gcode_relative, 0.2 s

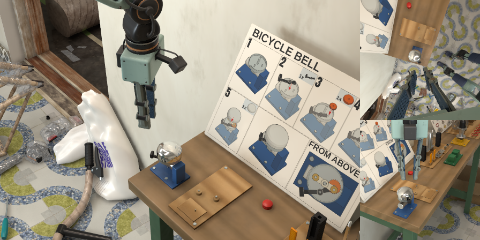R 502 129 190, 0 0 -100, -69 -73 0, 24. Base. Camera 150 -729 1026, 33 66 -68, 89 -46 -1

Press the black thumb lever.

M2
